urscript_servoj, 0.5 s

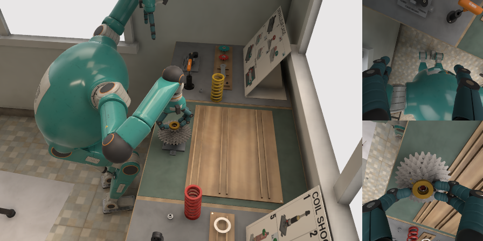R joints 144 123 -78 135 -60 106 -144, 319 -362 90, 0 -1 -100, 98 19 0, 42, tips 0 -30 130, 12 29 131, -12 29 131. L joints 161 68 -63 112 -39 111 4, 313 118 251, 0 0 -100, 0 -100 0, 126, tips 0 75 145, 12 -74 147, -12 -74 147. Torso joints 259. Base. Camera 158 -1207 958, 16 70 -70, 98 -22 0
servoj([2.5155, 2.1386, -1.3543, 2.3480, -1.0402, 1.8565, -2.5143]) # right
rq_move(169) # right
set_thumb([0.000, -0.030, 0.130]) # right
set_index([0.012, 0.029, 0.131]) # right
set_middle([-0.012, 0.029, 0.131]) # right
servoj([2.8069, 1.1835, -1.1002, 1.9580, -0.6867, 1.9353, 0.0785]) # left
rq_move(0) # left
set_thumb([0.000, 0.075, 0.145]) # left
set_index([0.012, -0.074, 0.147]) # left
set_middle([-0.012, -0.074, 0.147]) # left
set_torso([0.259])
set_base([0.000, 0.000, 0.0000])

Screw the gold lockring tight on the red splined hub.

servoj([2.5118, 2.1372, -1.3510, 2.3462, -1.0381, 1.8577, -2.8208]) # right
set_base([0.000, 0.000, 0.0003])
